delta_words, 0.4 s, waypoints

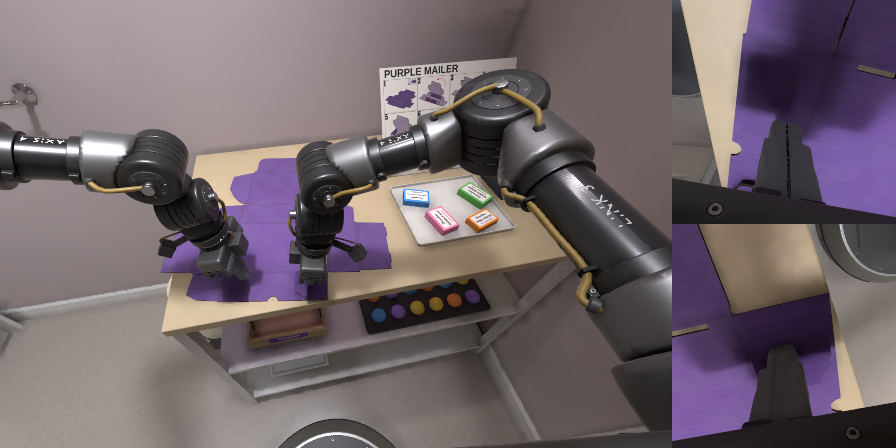R -58 550 326, -14 99 -1, 2 0 -100, 0. L -199 527 327, 19 98 0, -2 0 100, 0. Base. Head -4 49. Camera 1410, 0 75 66, 100 0 0

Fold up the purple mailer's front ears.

R right 1 down 6 away 1 tipaway 0 L left 118 up 8 near 6 tipleft 9 open 5
